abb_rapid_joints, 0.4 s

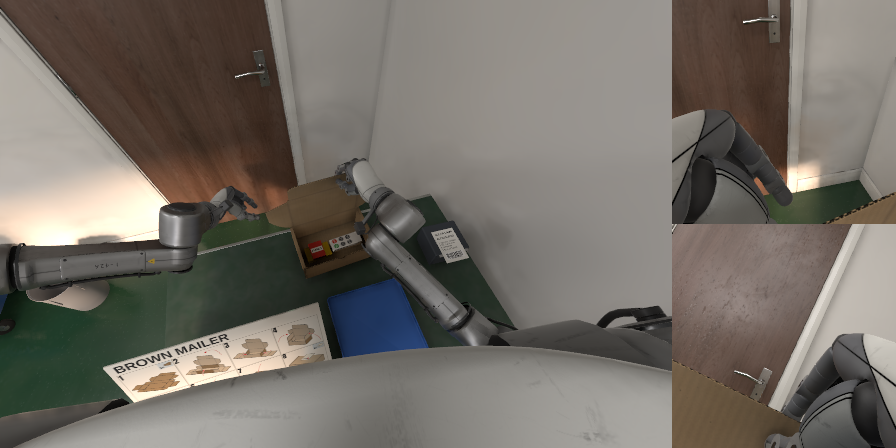R joints 3 18 -31 111 -14 -25 41, 610 -93 286, 61 38 -70, 70 15 69, 0, tips 18 46 132, 17 60 135, 7 48 68, -11 46 60. L joints 48 61 -92 111 -8 -38 140, 589 154 217, 11 -55 -83, -98 -20 0, 12, tips 15 -30 135, 17 -71 136, 7 -47 80, -11 -44 71. Torso joints 927. Base. Head -9 57. Camera 122 -10 832, 53 -8 -84, -15 -99 0
T_ROB_R: MoveAbsJ [3.0,17.8,-30.8,111.4,-14.1,-25.4,41.0], vmax, fine, tool0;
T_ROB_R: g_MoveTo 0.0;
T_ROB_R: Set_thumb [18.0,45.7,131.8];
T_ROB_R: Set_index [17.4,59.6,134.5];
T_ROB_R: Set_middle [7.0,48.5,68.2];
T_ROB_R: Set_ring [-11.0,46.2,60.4];
T_ROB_L: MoveAbsJ [48.0,60.5,-91.6,111.2,-7.9,-38.3,140.1], vmax, fine, tool0;
T_ROB_L: g_MoveTo 12.5;
T_ROB_L: Set_thumb [15.2,-30.4,134.7];
T_ROB_L: Set_index [16.5,-71.0,135.8];
T_ROB_L: Set_middle [6.8,-47.1,80.3];
T_ROB_L: Set_ring [-10.9,-43.7,71.0];
Set_torso [927.1];
Set_base [0.0,0.0,0.0];
Set_head [-8.6,57.4];

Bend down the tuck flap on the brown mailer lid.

T_ROB_R: MoveAbsJ [-5.6,7.8,-24.3,104.1,-21.7,-5.6,36.4], vmax, fine, tool0;
T_ROB_R: Set_thumb [18.4,59.1,126.5];
T_ROB_R: Set_index [20.7,42.4,127.4];
T_ROB_R: Set_middle [6.9,47.9,68.4];
T_ROB_R: Set_ring [-11.0,45.4,60.9];
T_ROB_L: MoveAbsJ [48.2,60.3,-91.6,110.8,-7.5,-38.0,140.0], vmax, fine, tool0;
T_ROB_L: Set_thumb [15.1,-29.5,134.7];
T_ROB_L: Set_index [16.1,-71.3,135.7];
T_ROB_L: Set_middle [6.7,-47.1,80.9];
T_ROB_L: Set_ring [-10.9,-43.4,70.4];
Set_head [-8.7,57.3];
